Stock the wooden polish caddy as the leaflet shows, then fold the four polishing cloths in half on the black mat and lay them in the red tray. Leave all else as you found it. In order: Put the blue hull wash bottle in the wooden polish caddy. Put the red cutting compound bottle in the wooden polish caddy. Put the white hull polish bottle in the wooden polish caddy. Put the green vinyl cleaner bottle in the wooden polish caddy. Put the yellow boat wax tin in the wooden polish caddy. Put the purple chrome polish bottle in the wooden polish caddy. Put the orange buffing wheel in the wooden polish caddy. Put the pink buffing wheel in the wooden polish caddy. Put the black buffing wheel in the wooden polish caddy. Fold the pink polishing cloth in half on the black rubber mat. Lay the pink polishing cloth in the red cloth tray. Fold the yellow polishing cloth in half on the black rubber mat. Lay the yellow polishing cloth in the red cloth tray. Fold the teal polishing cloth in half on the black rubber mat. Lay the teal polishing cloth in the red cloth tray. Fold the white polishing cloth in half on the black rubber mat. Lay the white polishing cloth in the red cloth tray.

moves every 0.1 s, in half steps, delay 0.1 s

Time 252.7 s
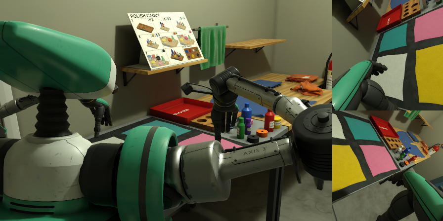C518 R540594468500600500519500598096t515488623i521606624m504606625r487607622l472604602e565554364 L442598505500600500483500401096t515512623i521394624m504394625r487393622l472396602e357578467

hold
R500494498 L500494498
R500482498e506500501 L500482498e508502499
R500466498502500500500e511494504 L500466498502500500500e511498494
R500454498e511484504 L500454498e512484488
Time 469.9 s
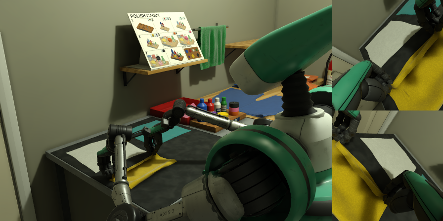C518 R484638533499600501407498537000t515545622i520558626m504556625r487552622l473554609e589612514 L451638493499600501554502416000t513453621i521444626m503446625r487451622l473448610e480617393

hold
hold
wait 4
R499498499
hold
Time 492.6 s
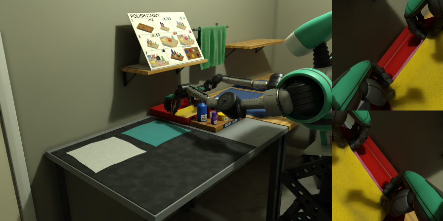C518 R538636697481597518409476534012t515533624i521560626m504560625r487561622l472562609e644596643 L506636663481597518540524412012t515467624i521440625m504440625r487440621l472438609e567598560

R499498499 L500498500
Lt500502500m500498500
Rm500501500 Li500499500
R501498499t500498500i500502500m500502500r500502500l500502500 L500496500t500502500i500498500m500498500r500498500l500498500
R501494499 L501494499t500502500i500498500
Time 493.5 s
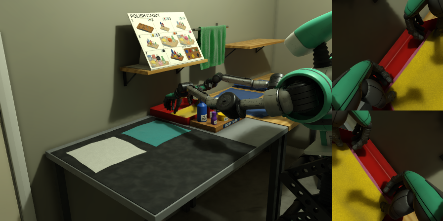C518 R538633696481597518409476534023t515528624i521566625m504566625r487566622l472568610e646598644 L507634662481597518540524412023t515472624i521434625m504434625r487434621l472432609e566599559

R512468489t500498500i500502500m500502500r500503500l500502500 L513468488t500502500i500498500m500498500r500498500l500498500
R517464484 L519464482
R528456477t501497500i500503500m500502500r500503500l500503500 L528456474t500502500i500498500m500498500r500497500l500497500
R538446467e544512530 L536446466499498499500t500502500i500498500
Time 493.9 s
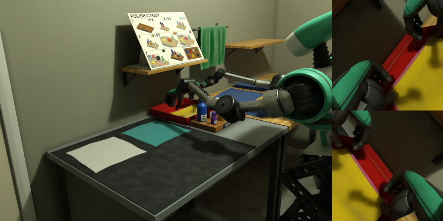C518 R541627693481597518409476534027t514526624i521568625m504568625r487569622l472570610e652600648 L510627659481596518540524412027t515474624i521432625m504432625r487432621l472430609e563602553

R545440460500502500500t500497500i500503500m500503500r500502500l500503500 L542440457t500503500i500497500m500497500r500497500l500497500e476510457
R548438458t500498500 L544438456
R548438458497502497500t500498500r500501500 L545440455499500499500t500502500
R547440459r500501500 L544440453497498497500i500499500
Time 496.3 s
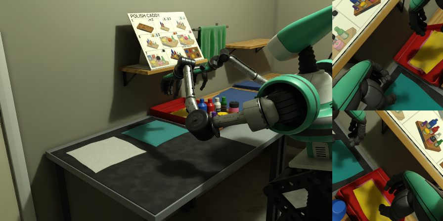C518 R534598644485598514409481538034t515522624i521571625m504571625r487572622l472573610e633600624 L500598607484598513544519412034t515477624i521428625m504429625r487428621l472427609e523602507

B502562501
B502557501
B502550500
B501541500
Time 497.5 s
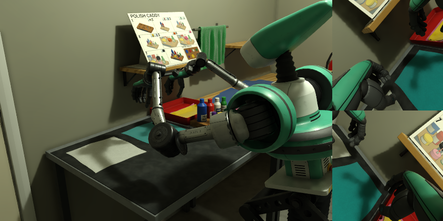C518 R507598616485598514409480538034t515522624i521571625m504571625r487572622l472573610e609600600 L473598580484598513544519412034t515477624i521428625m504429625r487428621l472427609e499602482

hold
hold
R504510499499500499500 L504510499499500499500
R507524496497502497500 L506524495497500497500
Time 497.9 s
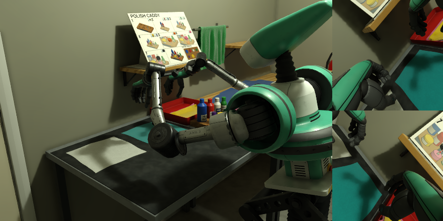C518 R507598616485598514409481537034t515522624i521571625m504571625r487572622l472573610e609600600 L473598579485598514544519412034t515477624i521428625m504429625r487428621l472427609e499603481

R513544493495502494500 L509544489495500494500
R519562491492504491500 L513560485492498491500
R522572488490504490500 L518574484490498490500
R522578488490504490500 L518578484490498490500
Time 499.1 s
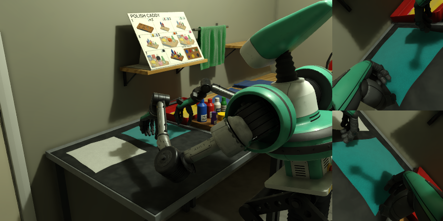C518 R520635609499600501410498543034t515522624i521571625m504571625r487572622l472573610e623617597 L483635570498600501547502412034t515477624i521428625m504429625r487428621l472427609e504620469

R501514499 L503514497
R500514500 L501514499
R500512500 L500512500
R500512500 L500510500
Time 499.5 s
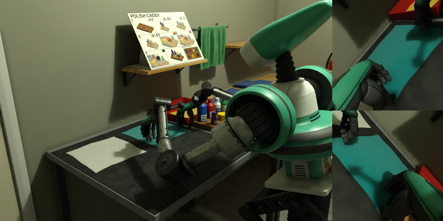C518 R520639609499600501410498543034t515522624i521571625m504571625r487572622l472573610e624618596 L483639569498600501547502412034t515477624i521428625m504429625r487428621l472427609e505621468

R500510500 L500510500
R500510500 L500510500
R500508500 L499508499
L500504500
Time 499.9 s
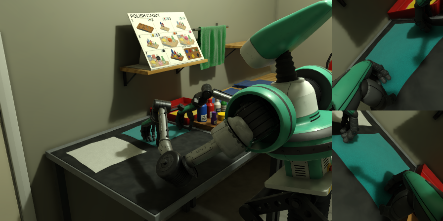C518 R520641609499600501410498543034t515522624i521571625m504571625r487572622l472573610e624619596 L483641569498600501547502412034t515477624i521428625m504429625r487428621l472427609e505621468

L500504500
Lt500501500
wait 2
Rt500502500m500499500r500496500l500496500 Lt501498500i500501500r500505500l500504500
Rt501507499i499497499m500498499r500494500l500495500 Lt501494499i500504499m500502499r500506500l500505500
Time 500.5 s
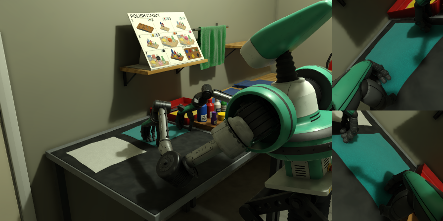C518 R520641609499600501410498543034t515522624i521571625m504571625r487571622l472573610e624619596 L483641569498600501547502412034t515477624i521429625m504429625r487429622l472427609e505621468

Rt501513498i499494499m500496499 Lt500499500i500501500m500501500r500503500l500503500
Rt501514497i500494499 Lt501495500i500502500m500501500r500502500l500503500
Rt502518495i500492498m500495499r500498500l500498500 Lt500501500i500499500m500499500r500499500l501500500
R497502500t501511497i500494499m500496499r500497500l500497500 Lt501494499i500503500m500501500r500502500l500502500
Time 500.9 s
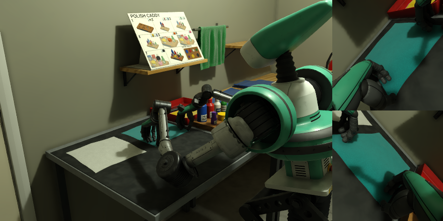C518 R520641609499600501410498543018t516534622i521565624m504568624r487566622l472569610e624619596 L483641569498600501547502412031t515476624i521431625m504430625r487433622l472431610e505621468

R499502499t500503500i500497500m500497500l500497500 L501504501t500498500i500501500m500502500r500498500l500498500
Rt499495502i500501501r500497500l500496500 Lt501494499i500502500m500501500r500502500l500501500
Rt499493503i500502501r500497500 Lt501488498i500504499m500502500l500502500
Rt499494502i500502501m500498500l500497500 Lt501498500i500499500m500501500r500498500l500498500
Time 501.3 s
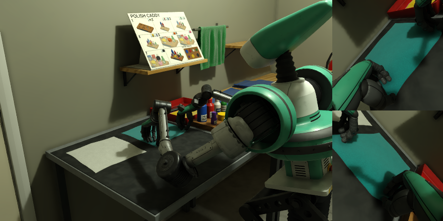C518 R520641608498600501410498543012t516537622i521562624m504566624r487562622l472564610e624619596 L483641569498600501547502412027t515474624i521433625m504431625r487434622l472432610e505621468

Rt499496502l500499500 Lt501497500i500501500r500502500l500503500
Rt499494502i500502501m500500501r500502500l500502500 Lt501493499i500504500m500503500r500503500
Rt499494502r500504500l501504500 Lt502485496i500509498m500504499
Rt499493502r500505500l501505500 L501502501t502480494i500511497m500506498r500503500l500503500
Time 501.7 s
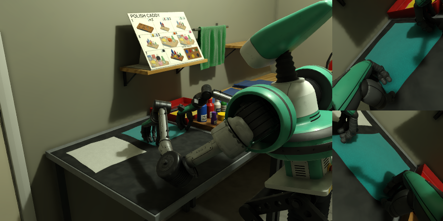C518 R520641608498600501410498543015t515535623i521564625m504565625r487563622l472565610e624619596 L484641569498600501547502412017t515467623i521438624m504434625r487437622l472435610e505621468

Rt500498501r500499500l500499500 Lt502482494i500509497m500506498r500503500l500503500
R499504499t500503500i500498500m500499500r500496500l500496500 L500500503t501491497r500503500l500503500
Rt500505499i500496499m500498499r500495500e501496504 Lt500497499i499503499r500503500l500503500
Rt501509497i500494498m500497499l500497500 Lt500500501i499503500m500502501r500503500l500503500
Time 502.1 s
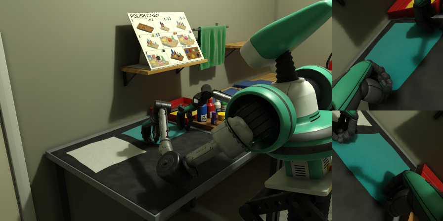C518 R520641608498600501410498543014t515535624i521564625m504565625r487562622l472564610e624619596 L484641570498600501547502412000t517453619i521444623m504440623r487440622l472438610e505622468

Rm500497499r500498500l500498500 Lt500501501i500503500
Rt501507498i500498500 Lt500502502r500502500l500502500
Rt501508497i500496499m500497499 L500500500t501493497i500507498m500504499r500503500l500503500
R499500499t502515494i500492498m501495499 L501500501t502486494i499510496m501505498
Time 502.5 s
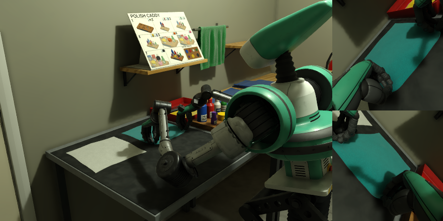C518 R520641608499600501410498543002t516543621i521558624m504561624r487559622l472561610e624618596 L484641570498600501547502412000t516455620i521445623m504442624r487443622l472441610e505622468

Rt502516493i500491497r500499500l500499500 Lr500502500
Rt502516493i499490497m500495499 L501500501t502487494i499510496m500504498r500502500l501501500
Rt502517492i499489496m500495498r500498500l500498500 Lt502487494m500505499l501501500
Rm500494498r500498500 Li500511496l500502500
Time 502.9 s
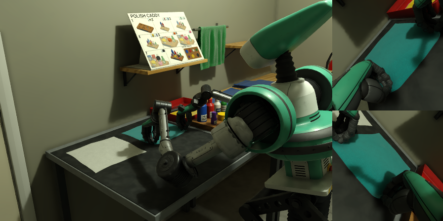C518 R519641608498600501410498543000t516544621i520558624m504560624r487558622l472560610e624618596 L484641570498600501547502412000t515452619i520444624m504444623r487446622l473443610e505622468

Rt502518492i500488496l500498500 Li500512496r500501500
Lt503488494i500513495m500503499r500502500l500502500
Rm500494498r500499500 Lt500511505i500498501m500498502r500502500l500503500
Rt502519491i499487495r500498500l500499500 Lt500508505i500502501m500501502r500505500l500506500
Rm500493498 Lt500506504i499502501m500502502r500505500
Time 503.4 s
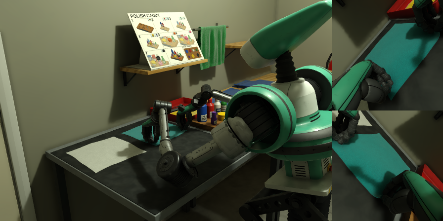C518 R520641608498600501410498543000t516544622i521558625m504560624r487556622l472558610e624618596 L484641570498600501547502412000t515455621i522445624m504445624r487448622l472446610e505622468

R499502499l500499500 L500500500i499500500m500499500r500501500l501499499
L500498500t500503501i500498500m500498500r500493500l500493500
L500494500t500506500i500496500m500494500r500490500l501493500
Rl500499500 L500490503t500507500m500496500l500493500
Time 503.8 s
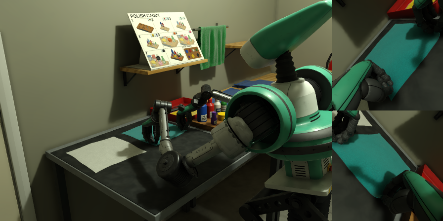C518 R519641608498600501410498543000t516544622i521559625m504559625r487555622l472557610e623618596 L484641570498600501547502412000t515460624i521445625m504445625r487447622l472445609e505621468

Ri500486495 L498488504t500506500i500496500m500496500r500494500l500494500
L498490504i500496500m500497500l500494500
Lt500505500i500495500m500495500r500495500l500493500
Rt502520491r500499500 L499496501i500496500
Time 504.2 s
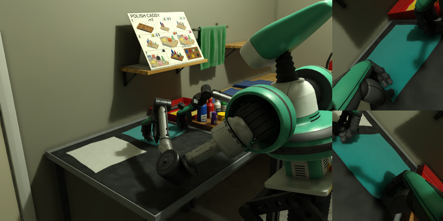C518 R519641608498600501410498543000t516544622i522558625m504559625r487555622l472556610e623618596 L484639571498600501547502412012t515466624i521440625m504440625r487439622l473438609e505621470

L499498501499500499500t500505500i500495500m500496500r500495500l500495500
Rm501493497 L500500503m500497500
Rt502520490 L500500503t500505500i500495500m500495500r500495500l500495500
L499500501
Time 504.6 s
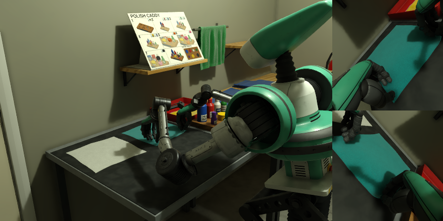C518 R519641608498600501410498543000t517544622i522559625m504559625r487554622l472556610e624618596 L484638571499600501547501412022t515471624i521435625m504435625r487434622l473432609e505620470

L497500503t500505500i500495500m500495500r500495500l500495500
Lt501504500
L500500503t501505500i500495500m500495500r500495500l500495500
L500500503499502499500t500504500
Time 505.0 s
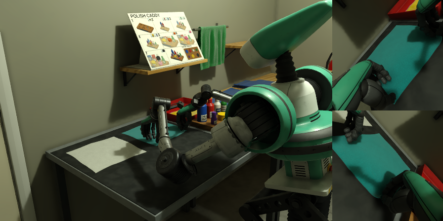C518 R519641608498600501410498543000t517544622i522559625m504559625r487554622l472556610e624618596 L483638571499600501547501412033t515477624i521429625m504429625r487429622l473427609e505620471

Lt500504500i500496500m500496500r500496500l500496500
L499502501
L497504500
L499506501
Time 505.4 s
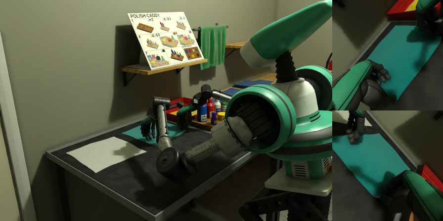C518 R519641608498600501410498543000t517544622i522559625m504559625r487554622l472556610e624618596 L483639572500600500546500411041t515481624i521425625m504425625r487424622l473422609e505620471

L500506500
L500506500
L499506499
L499508499
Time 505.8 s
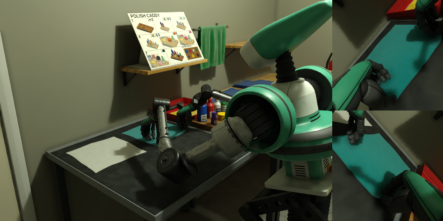C518 R519641608498600501410498543000t517544622i522559625m504559625r487554622l472556610e624618596 L483640572500600500547500411042t515481624i521425625m504425625r487424622l473422609e505620471

L500508500
hold
L500504500
hold
hold
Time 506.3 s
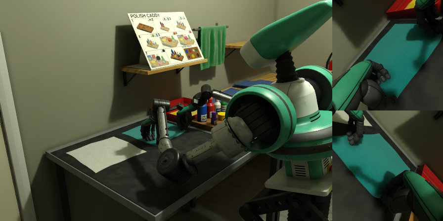C518 R519641608498600501410498543000t517544622i522559625m505559625r487554622l472556610e624618596 L483641572500600500547500411042t515481624i521425625m504425625r487424622l473422609e505621471

Lt500498500i500501500r501504500l500504500
Lt501493500i500503500m500501500r501505500l500505500
Lt501489499i500505500m500502500
hold
Lt501485497i500506499m500504499r500502500l500502500
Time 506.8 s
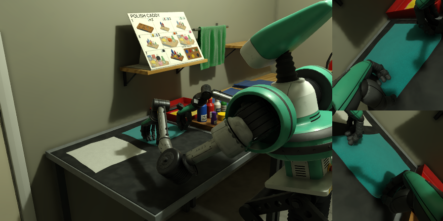C518 R519641608498600501410498543000t517544622i522559625m505559625r487554622l472556610e624618596 L483641572500600500547500411034t515476624i521429625m504426625r488429622l473427609e505621471

Lt501490498r500503500l500503500
L500504500m500504500r500504500l500504500
Lt500499500i500501500
Lt500499500i500502500r500502500l500503500
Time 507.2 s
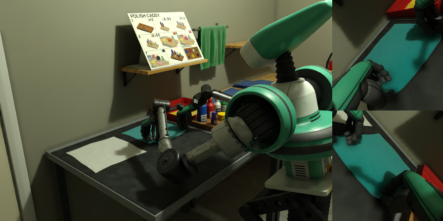C518 R519641608498600501410498543000t517544622i522559625m505559625r487554622l472556610e624618596 L483641572499600500547501411022t516469623i521433625m504430625r488434622l472432609e505621471

Lm500502500r500502500
L500504500t500495499i500503499m500503499l500502500
Li500503500m500503500
Lt501490497i500505499m500505499r500501500
Lt501489497i500505499l500501500
Lt501488496i500506498m500506499r500502500l500502500
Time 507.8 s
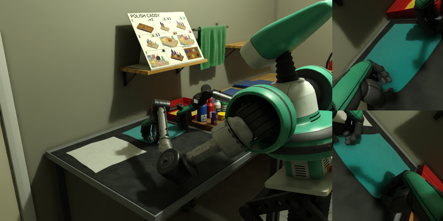C518 R519641608498600501410498543000t517544622i522559625m505559625r487554622l472556610e624618596 L483641572499600500546501411013t516462621i521438624m504432624r488435622l472433609e505621471

Lt500493498
Lt500493498i500504499m500505499r500503500l500502500
Lt500496499m500504499l500502500
Lt501494498i499505499m500504499r499503500l500502500
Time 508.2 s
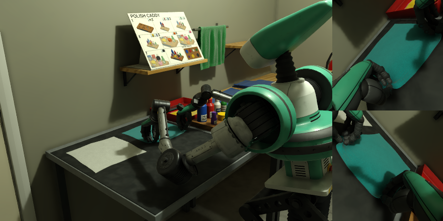C518 R519641608498600501410498543000t517544622i522559625m505559625r487554622l472556610e624618596 L483641572499600500546500411001t517454619i521441623m504437623r488438622l472436609e505621471

L500502500i499506499m500504500l500503500
Lt501490496i499508498m500504499r500502500
L500502500t501488495i500510497m500504499r500502500l500502500
Lt501487495i500510497m501504499r500502500l500502500
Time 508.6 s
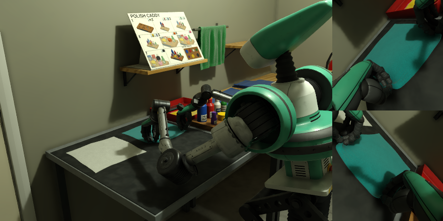C518 R519641608498600501410498543000t517544622i522559625m505559625r487554622l472556610e624618596 L483641572500600500546500411000t516453619i521441624m504442623r487441622l472439609e505621471

Li500511497r500502500
Lm500503500r500502500l500502500
L501504501t502487494i499513496m500504500r500503500l500502500
Lm500504499l500502500
Lt502486493i499513495r500502500l500502500
Lt502485493i499514495m500504499r500502500l500502500
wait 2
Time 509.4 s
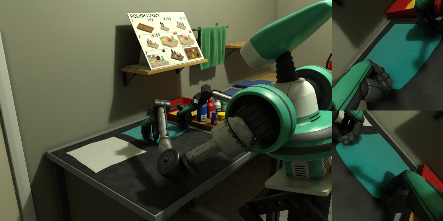C518 R519641608498600501410498543000t517544622i522559625m505559625r487554622l472556610e624618596 L483641572499600501547501412000t516453620i520442625m504444624r487446622l472444609e505621471

R499502499 L500504500t502484492m500505498r500501500l500501500
R499500499 L500502500i500515494
R499496501 L499498501500500500500
R497490503i498485494 L497494503l501501500e494492500
R496486504 L497486503501500501500t502487494i499512495r500501500
R497484503501502501500 L497482503
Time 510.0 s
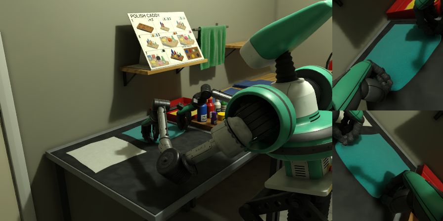C518 R519640608499600501410498543000t517544622i522559625m505558625r487554622l472556610e623618596 L483641573500600500547501411000t516449619i521444624m504445624r487447622l472445609e505620471

R497482503 L496482504501498501500
R496482504 L496484504i499514495m501504498l500501500
R496484504 L496484504501500501500
R496486504 L496484504m501505498
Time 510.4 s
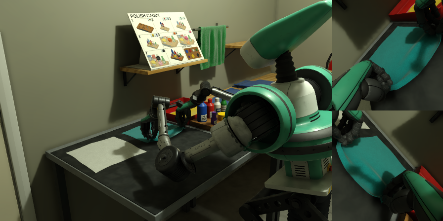C518 R518636609498600502410497544000t516544622i520559625m505558625r487554622l472556610e621616597 L482637573499600501547502412000t515449619i521443625m504445624r487448622l473446609e504618473

R497486503 L497484503t503487493r500501500
R497488503 L499488501501500501500
R499490501501500501500 L499492501i499515494
L499494501
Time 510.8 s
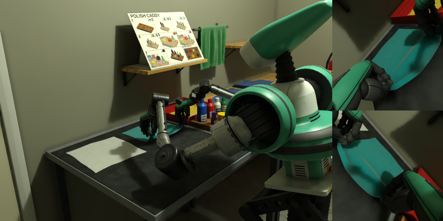C518 R517634610498600502410497544000t516544622i520559625m505558625r487554622l472556610e620615597 L481634574498600502547503412000t516449619i521443625m504446624r487448622l473446609e504618473

R500498500 Ll500501500
hold
hold
hold
R499496501 L499498501
